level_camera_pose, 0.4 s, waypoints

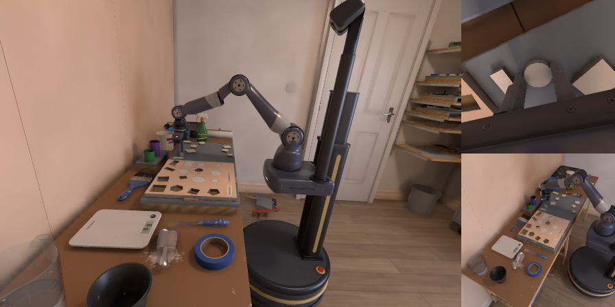R -253 409 1106, 0 100 0, 9 0 100, 36. Base. Camera 484, 2 34 94, 100 -7 0
R437602526500600500509500600036 B500500500

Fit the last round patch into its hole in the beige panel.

R442592516499600500510500599030
